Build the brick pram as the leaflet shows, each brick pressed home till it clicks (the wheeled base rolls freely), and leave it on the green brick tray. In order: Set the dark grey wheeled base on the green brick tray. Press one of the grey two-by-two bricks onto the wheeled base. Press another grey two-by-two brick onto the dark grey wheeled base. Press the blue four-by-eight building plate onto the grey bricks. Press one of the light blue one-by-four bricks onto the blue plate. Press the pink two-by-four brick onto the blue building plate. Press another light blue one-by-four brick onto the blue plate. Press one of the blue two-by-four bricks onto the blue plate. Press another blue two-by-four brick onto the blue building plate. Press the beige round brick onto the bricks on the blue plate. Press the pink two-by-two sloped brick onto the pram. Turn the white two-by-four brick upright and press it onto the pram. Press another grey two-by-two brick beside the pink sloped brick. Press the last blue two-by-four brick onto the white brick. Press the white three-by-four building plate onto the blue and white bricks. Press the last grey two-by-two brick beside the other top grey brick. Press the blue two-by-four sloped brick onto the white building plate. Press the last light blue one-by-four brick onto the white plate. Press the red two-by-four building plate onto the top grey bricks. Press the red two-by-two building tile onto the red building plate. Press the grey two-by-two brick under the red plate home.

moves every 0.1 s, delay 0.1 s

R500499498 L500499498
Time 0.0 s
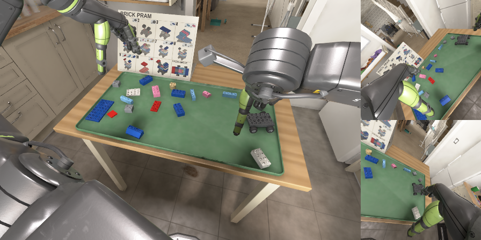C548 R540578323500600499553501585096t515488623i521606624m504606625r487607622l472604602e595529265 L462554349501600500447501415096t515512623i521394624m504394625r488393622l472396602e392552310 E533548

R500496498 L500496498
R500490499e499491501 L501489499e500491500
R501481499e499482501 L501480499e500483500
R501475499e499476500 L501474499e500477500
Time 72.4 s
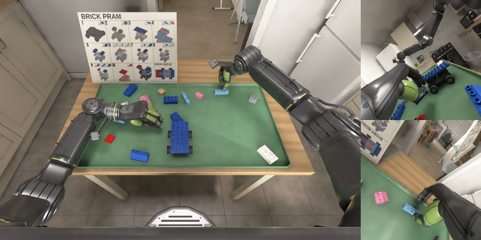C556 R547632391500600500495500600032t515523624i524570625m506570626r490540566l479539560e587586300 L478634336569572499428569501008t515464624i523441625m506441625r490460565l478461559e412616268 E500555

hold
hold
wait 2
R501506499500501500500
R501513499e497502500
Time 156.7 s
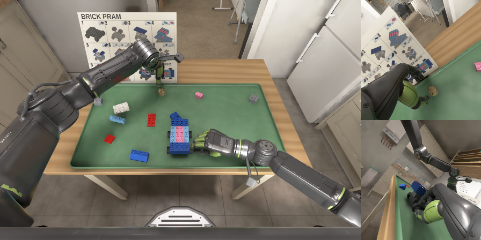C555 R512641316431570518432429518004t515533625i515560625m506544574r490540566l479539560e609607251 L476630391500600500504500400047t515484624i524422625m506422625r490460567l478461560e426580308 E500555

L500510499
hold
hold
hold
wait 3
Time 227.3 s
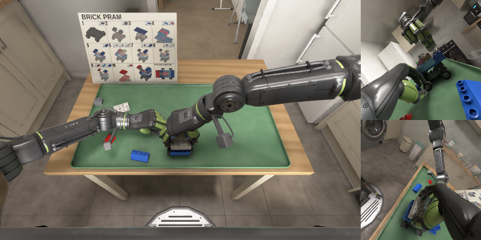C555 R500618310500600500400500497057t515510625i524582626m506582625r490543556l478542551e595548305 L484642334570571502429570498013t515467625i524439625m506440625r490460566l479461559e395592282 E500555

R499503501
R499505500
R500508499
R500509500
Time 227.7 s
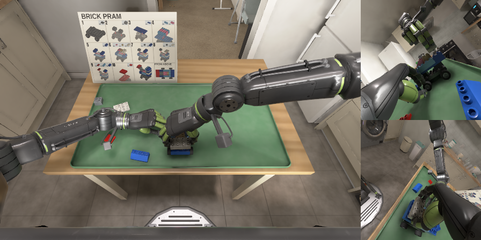C555 R499620311500600501400500497057t515510625i524582626m506582625r490543556l478542551e594548306 L484642334570571502429570498013t515467625i523439625m506440625r490460566l479461559e395592282 E500555

R500507501 Li500508499
R501505500
R501503499 Li500508498
hold
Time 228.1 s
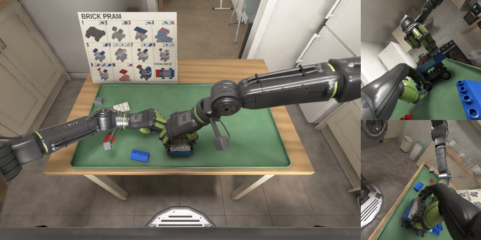C555 R499623311500600501400500497057t515510625i524582626m506582625r490543556l478542551e594550306 L484642334570571502429570498012t515467625i524440626m506440625r490460566l479461559e394592282 E500555

hold
hold
hold
Li498507497
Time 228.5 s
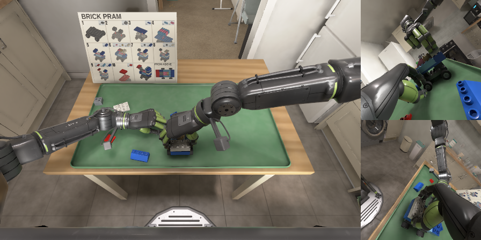C555 R499623311500600501400500497057t516510625i524582626m506582625r490543556l478542551e594550306 L484642334570571502429570498012t515467625i525440626m506440625r490460566l479461559e394592282 E500555

hold
hold
hold
Li498508498
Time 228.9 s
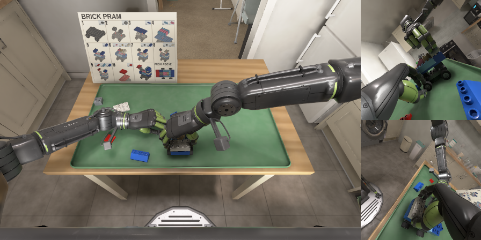C555 R499623311500600501400500497057t516510625i524582626m506582625r490543556l478542551e594550306 L484642334570571502429570498012t515467625i524439625m506440625r490460566l479461559e394592282 E500555

R501502500
R501504500
R501506499
R501510499500500499500
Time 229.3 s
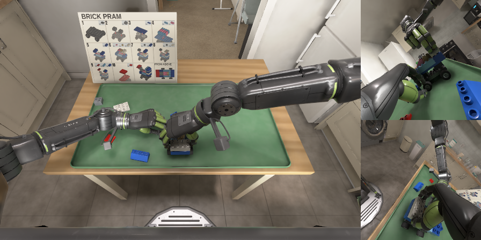C555 R499623311499600501400499497057t516510625i524582625m506582625r490543556l478542551e594550306 L484642334570571502429570498012t515467625i523440625m506440625r490460566l479461559e394592282 E500555

R501511499
R502510499500500499500
hold
R502508500 Li500508498
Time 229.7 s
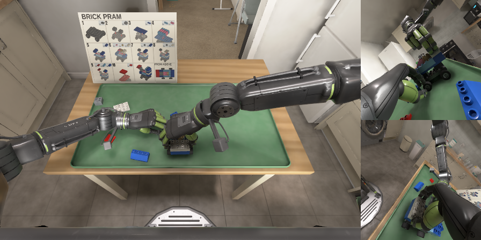C555 R499624312500600502400500497057t515509624i524581625m506581625r490543556l478542551e593551307 L484642335570571502429570498012t515467625i523440625m506440625r490460566l479461559e394592283 E500555

hold
R502506500 Li500508497
R502502500
R502500500
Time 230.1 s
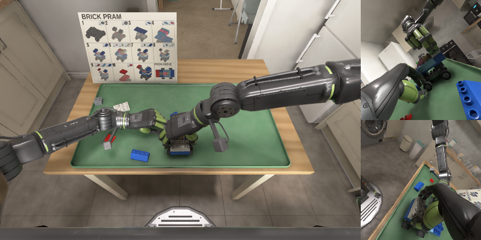C555 R499624312500600501400500497057t516509624i524581625m506581625r490543556l478542551e593550307 L484642335570571502429570498012t515467625i524440625m506440625r490460566l479461559e395592283 E500555

R502500500
hold
hold
hold
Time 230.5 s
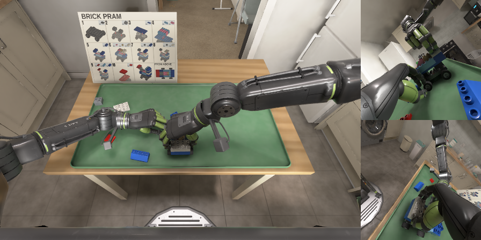C555 R499623311500600501400500497057t516509624i524581625m506582625r490543556l478542551e594550306 L484642334570571502429570498012t515467625i525439625m506440625r490460566l479461559e395592282 E500555

Li498508498
hold
Rt501524497i499488499m500489498
Rt500506500i500497500m500497500 Li498508497
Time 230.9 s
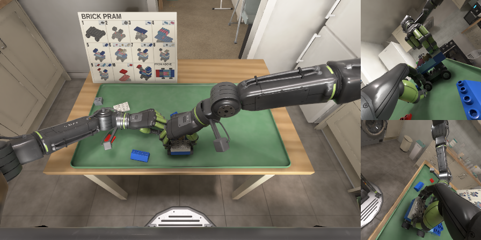C555 R499623311500600501400500497058t515509624i524581625m506582625r490543556l478542551e594550306 L484642334570571502429570498012t515467625i524440626m506440625r490460566l479461559e395592282 E500555

Rt500498500i500501500m500501500
Rt500497500i500503500m500503500
Rt500493500i500506500m500506500r500499501l500500501
Rt500491500i500511500m500511500r500498504l500498504
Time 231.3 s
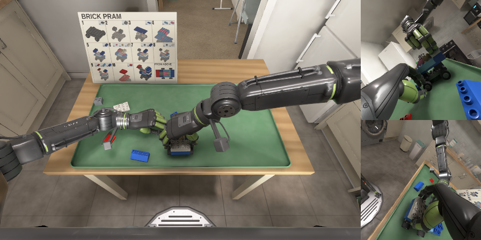C555 R499624311500600501400500497063t516506624i524585625m506585625r490543556l478542551e594550306 L484642334570571502429570498012t515467625i523439625m506440625r490460566l479461559e395592282 E500555

Rt500494500i500508500m500509500r500499503l500499503
Rt500499500i500503500m500504500r500498506l501498505 Li499509498
R500497499m500499500r500499504l500500503 L499502498
R500493499r500500504l500500503 L499499498
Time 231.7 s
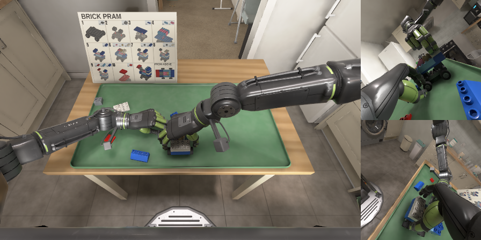C555 R499624311500600501400500497079t515500624i524593626m506594625r490541561l478540555e594550306 L484642334570571502429570498012t515467625i523440625m506440625r490460566l479461559e394592282 E500555

R500488499r500500502l500500502 L498496499
R500483499t500501500r500500502 L497495499
R500483499r500500502l501500501 L495495499i499504498
R500490498r500500502l501500501 L495495499i500500499
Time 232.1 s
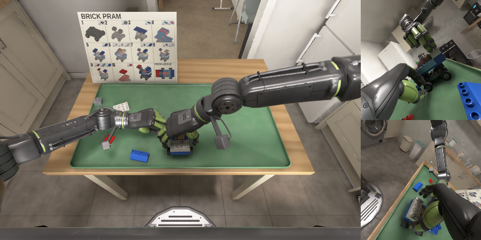C555 R499618311500600501400500497077t515501625i524592626m506592625r490541564l478540558e595547305 L483640334569572502428569498008t515467625i522447624m506440625r490460566l479461559e393591281 E500555

L496495499i501494502
Rr500499501l500499501 Li501493502
Li501494502
hold
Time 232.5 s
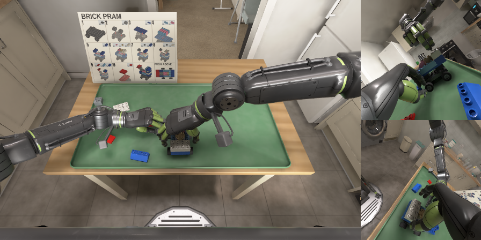C555 R499617311500600501400500497076t516501625i524592626m506592625r490540566l479539559e595547305 L481639334569572502428569498011t515467625i523442625m506440625r490460566l479461559e392590281 E500555

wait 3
L501499499
L502499499
hold
hold
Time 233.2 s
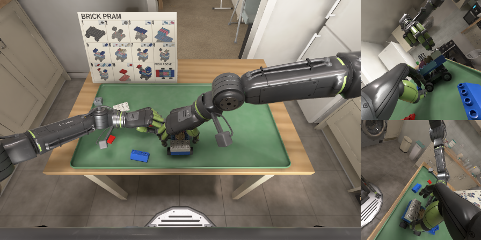C555 R499617311500600501400500497076t516501625i524592626m506592625r490540566l478539559e595547305 L482639334569572502428569498012t515467625i524440625m506440625r490460566l479461559e392590281 E500555

R501491500t499502500i500498500m500498500e501493499 L500492498
R505485503t499512500i500489500m500488500e503490497 L498486496500498500500
R519486513500502500500i500489500m500488500 L487486487500492500500
R534491526500504500500t500511500i500489500m500490500 L477490477500486500500
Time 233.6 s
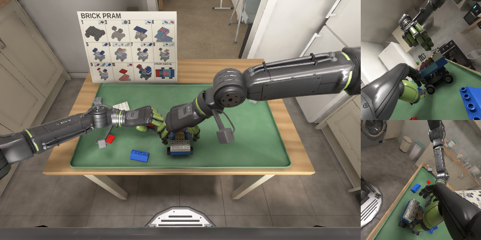C556 R501613312500600501400500497063t515508625i524586626m506585625r490540566l478539559e598544303 L481636333569572503428569497012t515467625i524440625m506440625r490460566l479461559e388587277 E500555

R544496534500506500500t500503500i500495500 L481495467500478500500
R549499538500507500500t500502500m500498500 L493497463501473499500
R552499540500508500500t500502500i500498500m500498500 L511501464500475500500
R552500540500509500500t501511499i499494499m500494499r500501498l501500498e519505482 L524504471500481501500
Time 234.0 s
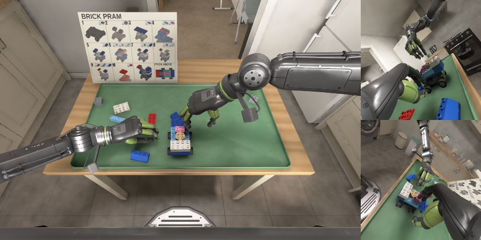C555 R520612328500600501400500506050t515514625i524579626m506579625r490540566l478539559e610548294 L475634320565572527433570474012t515467625i524440625m506440625r490460566l479461559e377588254 E500555

R551500541500509500500t500503500i500498500m500498500r500500499l501500500e513504487 L522507483500488500500
R551500542500510500500t500498500i500502500m500501500r500500501e509504490 L512510493500493500500e510521485
R550500541500510500500t500495500r500500501l500500501e506504493 L505508498e504512495
R549499539500510499500t500497500i500502500m500502500
